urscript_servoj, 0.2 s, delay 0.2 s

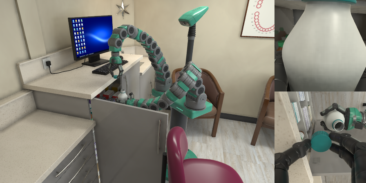R joints -8 11 -3 8 7 36 -111, 648 -63 1166, 6 5 -100, -57 82 0, 30, tips 0 -24 145, 12 23 147, -12 23 147. L joints -5 14 29 33 89 17 -97, 648 -44 973, 56 -83 0, -83 -56 0, 23, tips 0 27 143, 12 -13 144, -12 -13 144. Camera 1219 1160 1641, -48 -77 -41, -85 53 0
servoj([-0.1398, 0.1984, -0.0481, 0.1462, 0.1192, 0.6303, -1.9443]) # right
rq_move(195) # right
set_thumb([0.000, -0.024, 0.145]) # right
set_index([0.012, 0.023, 0.147]) # right
set_middle([-0.012, 0.023, 0.147]) # right
servoj([-0.0865, 0.2404, 0.5017, 0.5738, 1.5558, 0.2929, -1.6961]) # left
rq_move(208) # left
set_thumb([0.000, 0.027, 0.143]) # left
set_index([0.012, -0.013, 0.144]) # left
set_middle([-0.012, -0.013, 0.144]) # left

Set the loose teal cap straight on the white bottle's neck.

servoj([-0.1883, 0.1894, -0.0602, 0.1795, 0.1534, 0.5984, -2.1733]) # right
rq_move(224) # right
set_thumb([0.000, -0.015, 0.143]) # right
set_index([0.012, 0.016, 0.145]) # right
set_middle([-0.012, 0.016, 0.145]) # right
servoj([-0.0865, 0.2386, 0.5023, 0.5741, 1.5573, 0.2899, -1.6942]) # left
rq_move(240) # left
set_thumb([0.000, 0.010, 0.138]) # left
set_index([0.012, -0.003, 0.141]) # left
set_middle([-0.012, -0.004, 0.142]) # left
